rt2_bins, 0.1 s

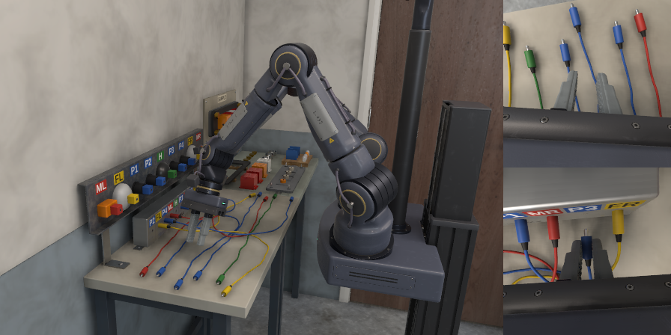R 596 -116 51, 40 -1 -91, 0 -100 0, 12. L 472 247 79, 11 39 -91, 96 -26 0, 24. Base. Camera 81 1189 571, 24 -93 -28, -96 -26 3

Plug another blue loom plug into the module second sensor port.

0 128 128 128 128 128 128 254 123 135 124 128 128 142 200 128 128 128
